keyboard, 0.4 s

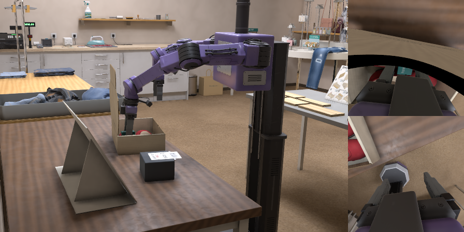R -79 406 2105, -1 100 3, -21 -3 98, 94. L -203 512 1802, -10 99 -2, -23 0 97, 54. Base. Camera 1379, 0 24 97, 100 -2 0

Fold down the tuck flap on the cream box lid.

L> r50 e1 z6
